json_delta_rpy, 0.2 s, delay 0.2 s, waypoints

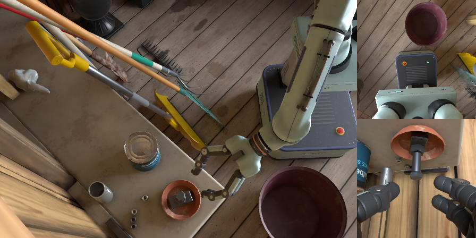R 581 -697 1065, 35 -75 -57, 91 42 1, 46, tips 0 -35 176, 15 33 178, -15 34 178. L 531 -27 1282, 0 0 -100, 0 -100 0, 152, tips 0 92 177, 15 -91 178, -15 -91 178. Camera 769 -769 1990, -38 1 -93, 4 100 -1

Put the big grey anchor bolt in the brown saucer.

{"right": {"position": {"x": -10.4, "y": 22.3, "z": 31.9}, "rotation": {"roll": 0.1, "pitch": 0.2, "yaw": -0.2}, "grip": 0.31, "thumb": {"thumb_x": 0.0, "thumb_y": 0.5, "thumb_z": -0.4}, "index": {"index_x": 0.0, "index_y": 0.2, "index_z": 0.0}, "middle": {"middle_x": 0.0, "middle_y": 0.8, "middle_z": 0.1}}, "left": {"position": {"x": 0.1, "y": -0.1, "z": 0.3}, "rotation": {"roll": 0.0, "pitch": -0.1, "yaw": 0.0}}}
